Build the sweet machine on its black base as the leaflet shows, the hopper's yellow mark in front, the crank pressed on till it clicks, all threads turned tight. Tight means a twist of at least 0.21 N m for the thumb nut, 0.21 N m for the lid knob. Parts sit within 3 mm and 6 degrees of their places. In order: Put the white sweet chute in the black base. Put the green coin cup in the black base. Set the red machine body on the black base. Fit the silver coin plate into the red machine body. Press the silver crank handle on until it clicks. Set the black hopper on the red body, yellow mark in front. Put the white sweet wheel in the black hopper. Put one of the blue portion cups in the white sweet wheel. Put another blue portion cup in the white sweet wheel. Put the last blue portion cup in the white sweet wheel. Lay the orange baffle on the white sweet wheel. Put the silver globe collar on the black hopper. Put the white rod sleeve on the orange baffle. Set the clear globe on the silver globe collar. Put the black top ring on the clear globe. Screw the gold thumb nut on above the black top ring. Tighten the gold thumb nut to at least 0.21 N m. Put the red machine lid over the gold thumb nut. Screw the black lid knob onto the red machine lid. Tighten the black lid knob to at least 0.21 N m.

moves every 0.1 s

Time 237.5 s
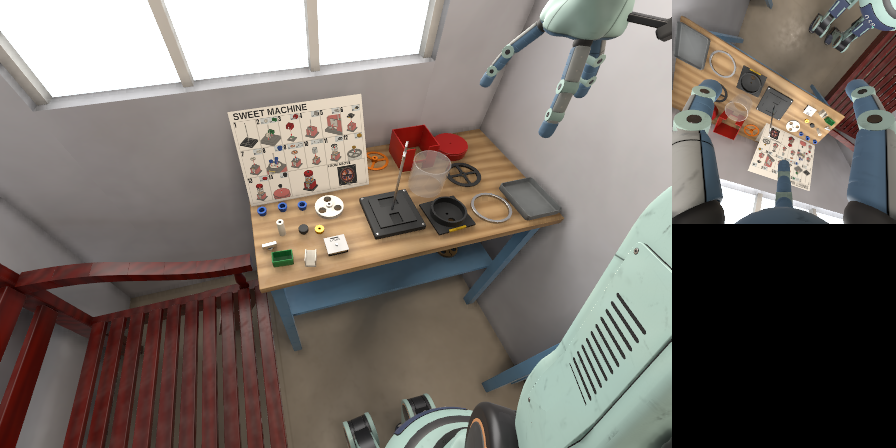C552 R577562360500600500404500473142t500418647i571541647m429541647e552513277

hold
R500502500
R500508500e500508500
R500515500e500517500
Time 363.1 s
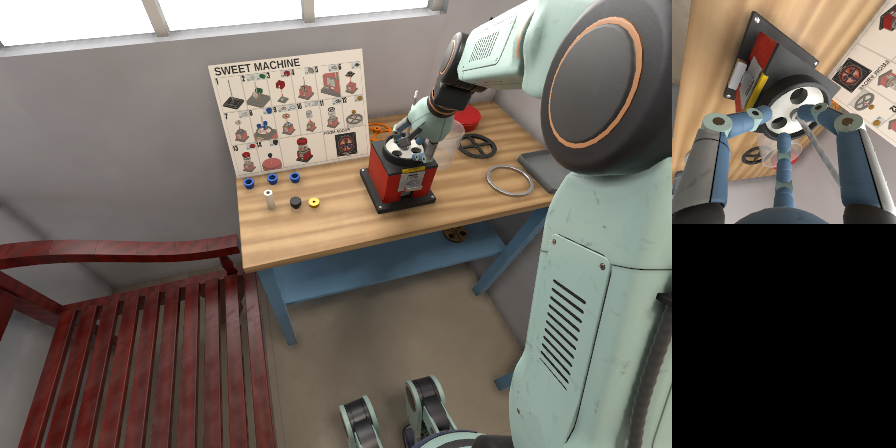C552 R546614398489592537476461589034t500476646i523513646m478513647e548523293

Rt500492503
R500502499t500491503
R500493499
R499483497500499500500
R490480490499499499500t500502499
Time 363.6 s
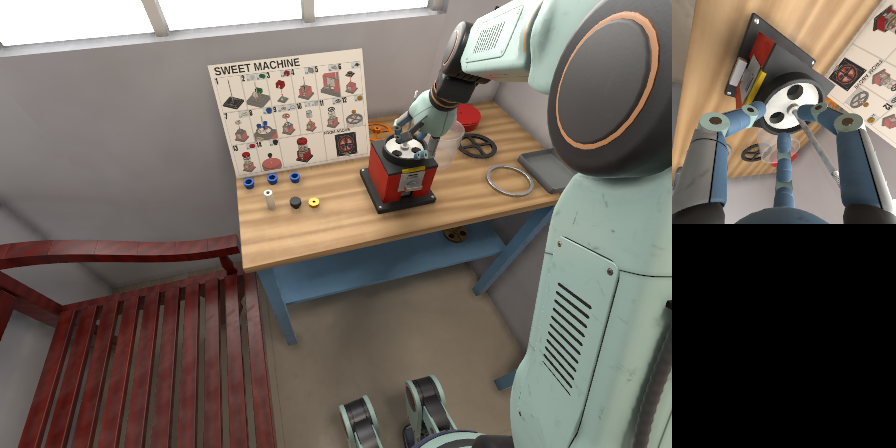C552 R545610396489592537475461589040t500468649i523513646m478513647e548522291

R478487482498498499500t500502498i503501500m497502500
R466498477497498498500t500503498
R460508475496497498500
R458514475495497498500
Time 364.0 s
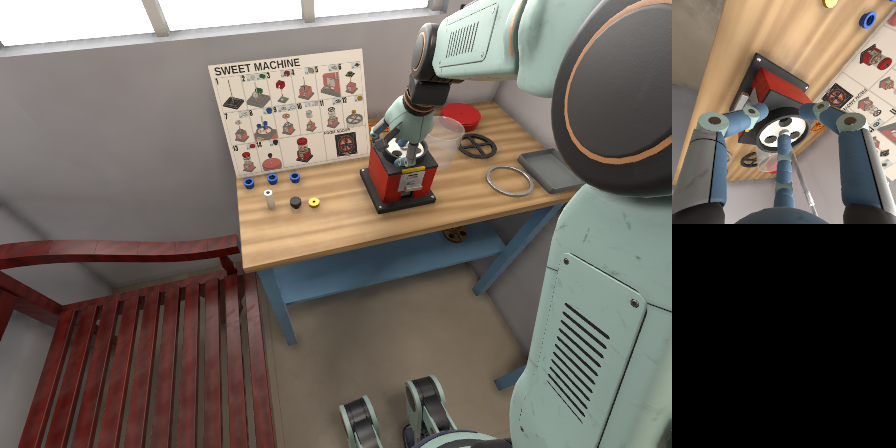C552 R532609388491594533471466589042t500471647i525514646m475515647e544519285

R458516476495497498500
R457518477496497498500
R457518478496497498500
R457518478495497498500
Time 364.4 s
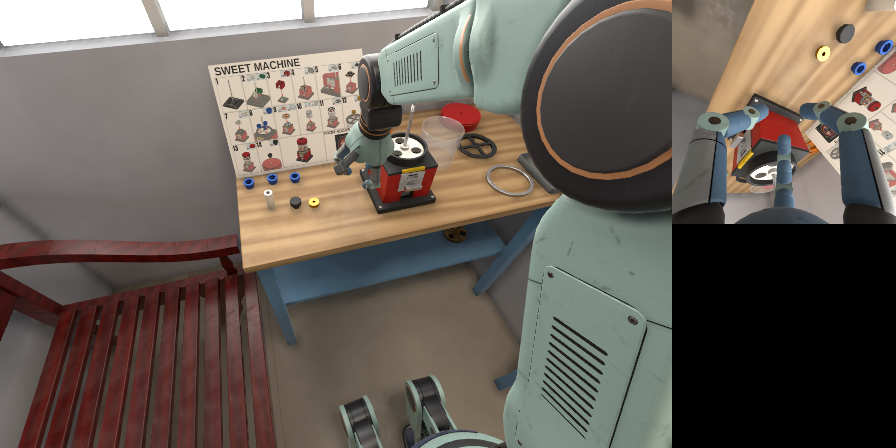C552 R511618376493596526466473590042t500471647i525514646m475515647e539519284

R457517479495497498500
R457517478495497499500
R457517478495497499500
R461515481496497499500
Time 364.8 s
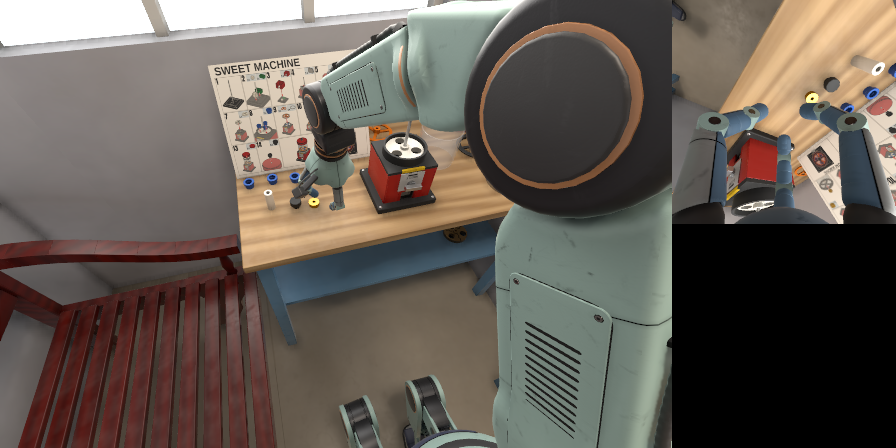C552 R493625367495598519461480590042t500471647i525514646m475515647e533521286

R465513483496497499500
R474509487497498499500
R483506492498498500500
R492503496499499500500
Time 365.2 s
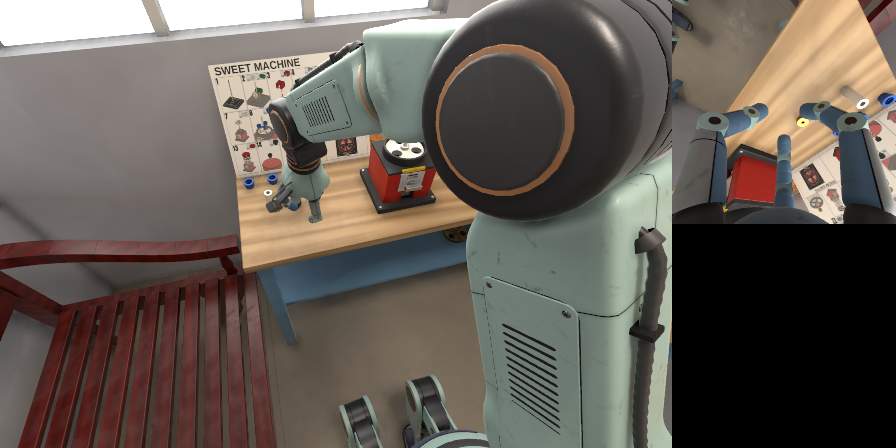C552 R483629362496599515458484589042t500471647i525514646m475515647e528524288

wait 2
R500500500
hold
B503498500
B510493500
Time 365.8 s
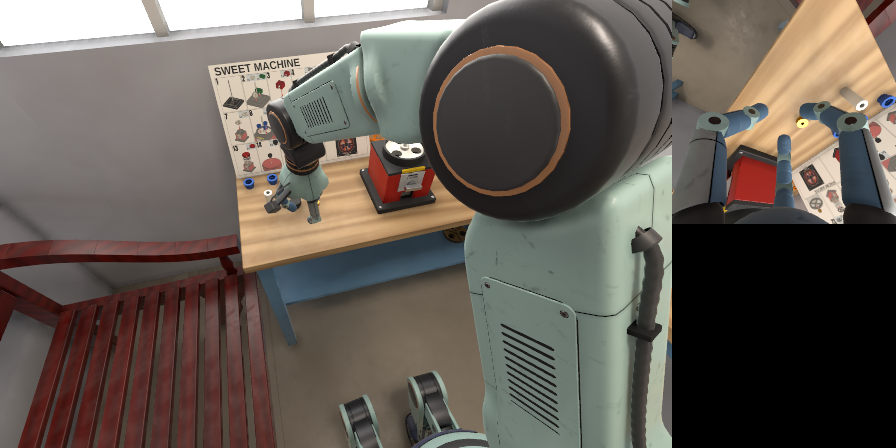C552 R482628362496599515458484590042t500471647i525514646m475515647e528524289

B518487500
B525481500
B531476500
B536472501
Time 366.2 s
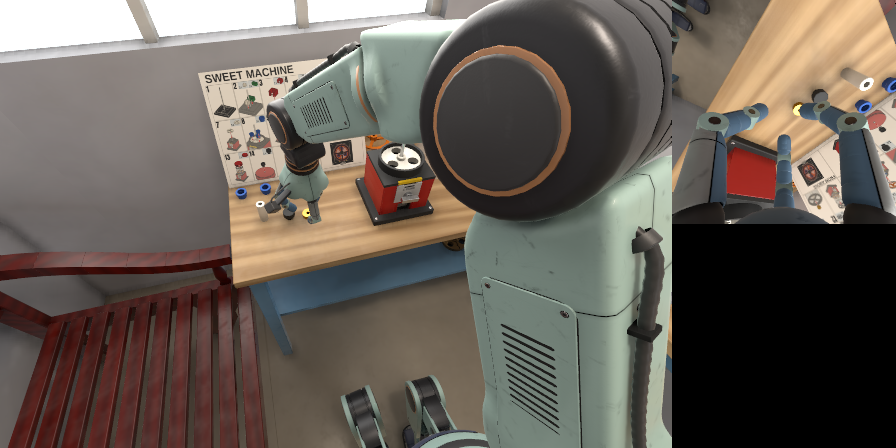C552 R482629362496599515458484590042t500471647i525514646m475515647e528524289

B541469501
B545467500
B547465500
B548464501
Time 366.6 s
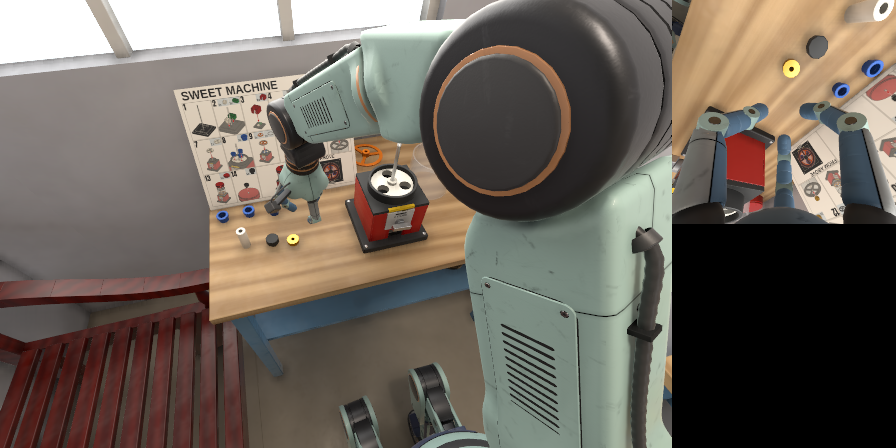C552 R482629361496599515458484590042t500471647i525514646m475515647e528524288

B548464501
B547465500
B544467500
B540470500
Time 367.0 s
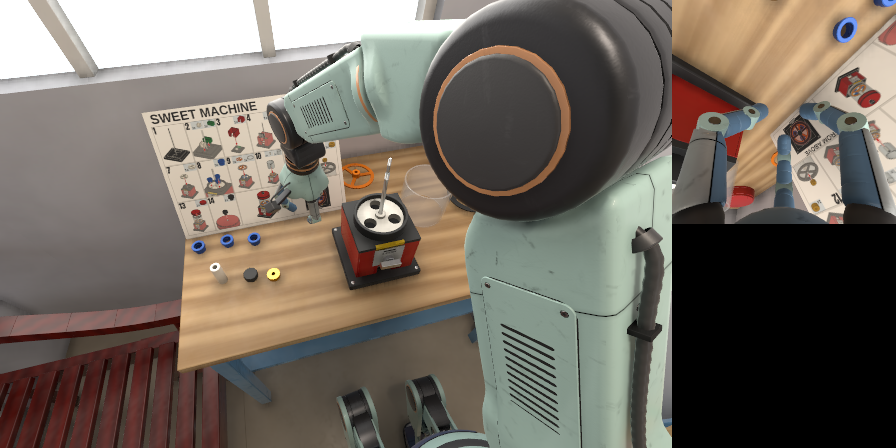C552 R482629361496599515458484590042t500471647i525514646m475515647e528524288

B536473500
B530477500
B523482501
B516488501
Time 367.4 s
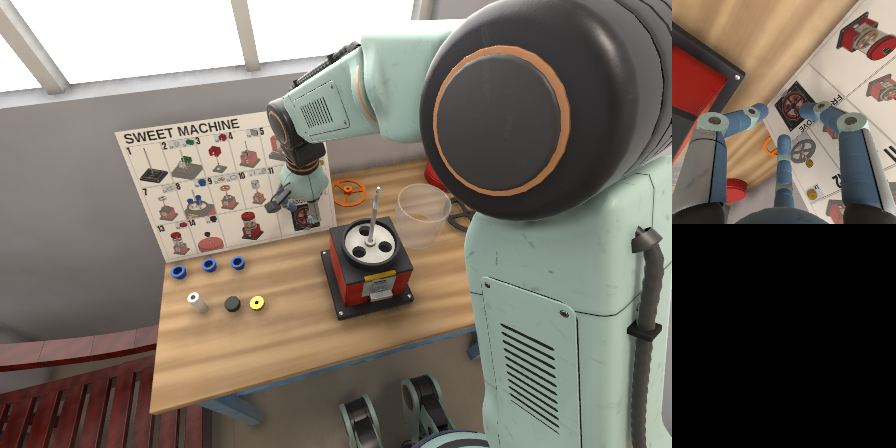C552 R482629361496599515458484590042t500471647i525514646m475515647e527524288

B509494500
hold
hold
hold
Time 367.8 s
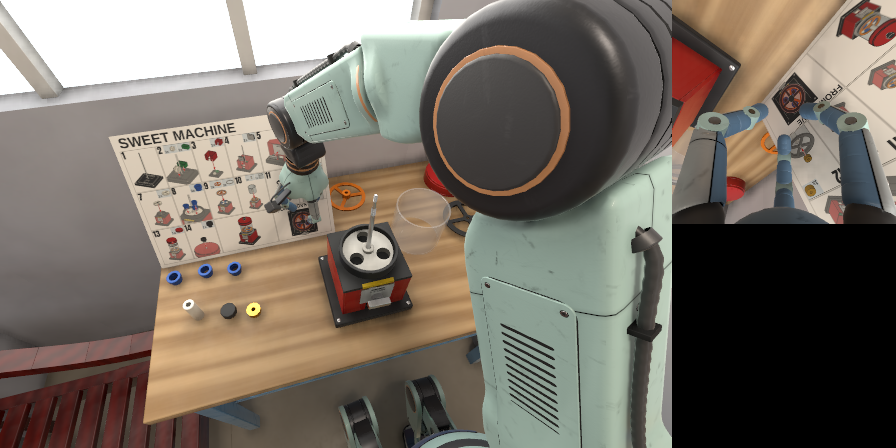C552 R482629361496599515458484590042t500471647i525514646m475515647e528524288

hold
hold
R489503494499499500500
R477507487498499499500
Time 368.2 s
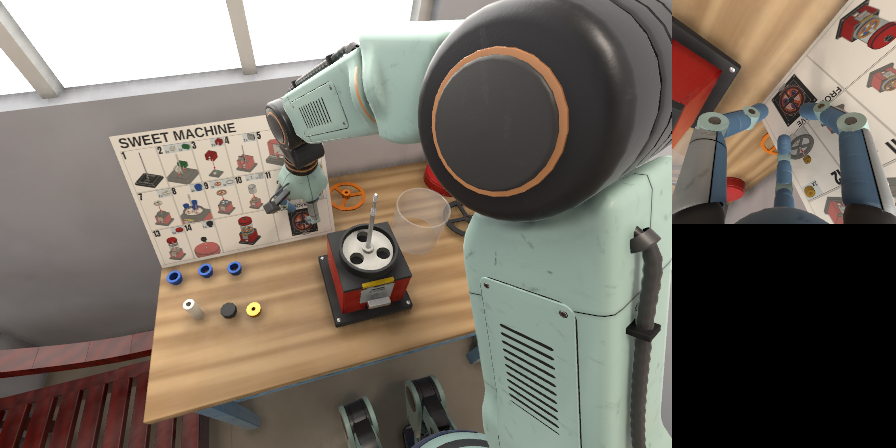C552 R480629360496599515458485589042t500471647i525514646m475515647e527524288

R467510481497498498500
R461510478496497499500
R458510476496497499500
R456510477496497499500
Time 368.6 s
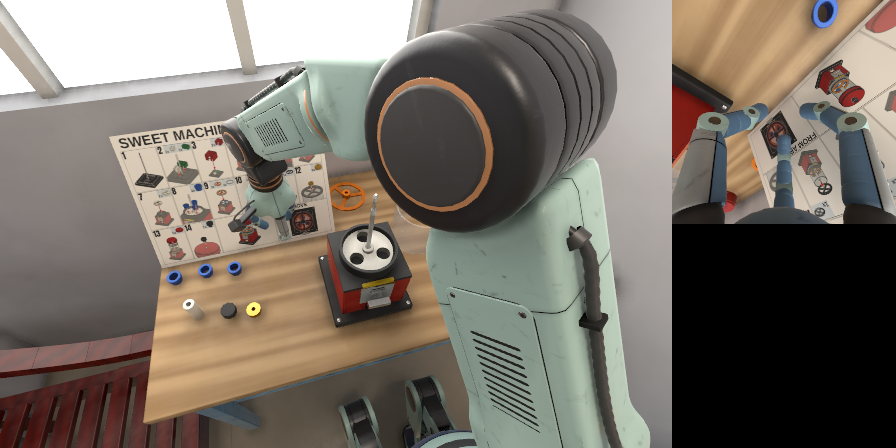C552 R465633351498600510454490588042t500471647i525514646m475515647e519528290

R456510478495497499500
R457511478495497499500
R463513480496498499500
R469515482496498499500
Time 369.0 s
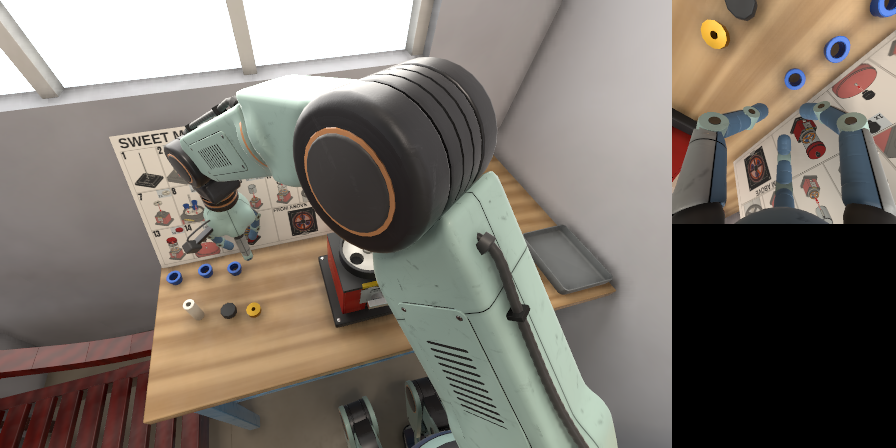C552 R447638342500600503451497587042t500471647i525514646m475515647e508535291

R480513487497498500500
R488510492
R495505496
hold
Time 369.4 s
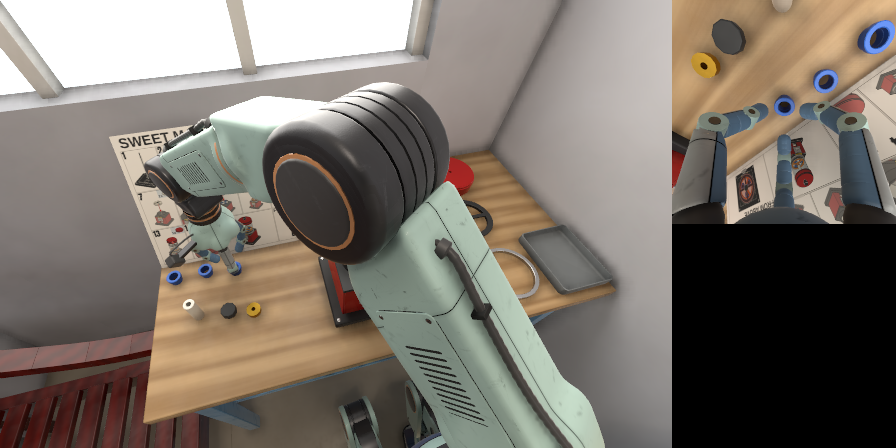C552 R440643337500600501449500586042t500471647i525514646m475515647e503539292

hold
hold
hold
R500507501499500499500
R500514501
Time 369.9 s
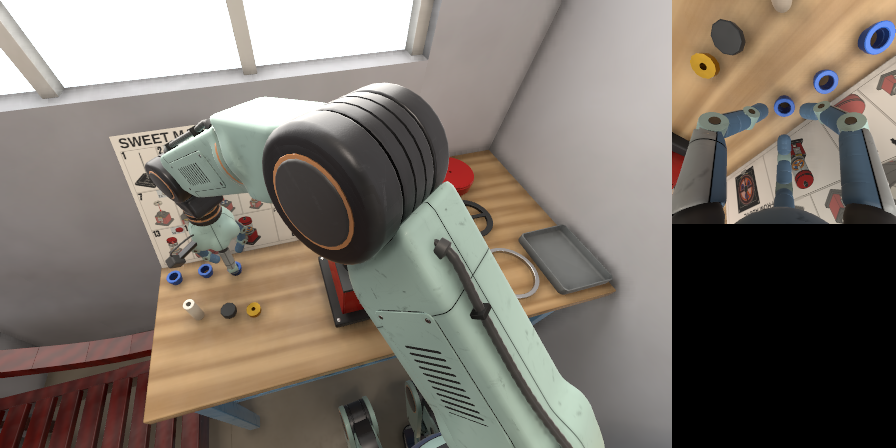C552 R441644338500600500449500586042t500471647i525514646m475515647e502539292

R500516501500499500500
R500513500
R500510500
R500508500
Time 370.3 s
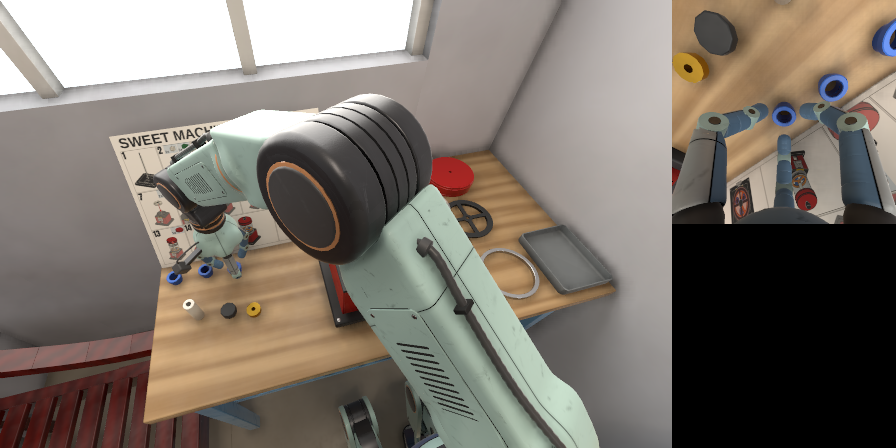C552 R441650338501600500449500586042t500471647i525514646m475515647e501542294

hold
R500501500
Rt500505500i496498500m505497500
hold
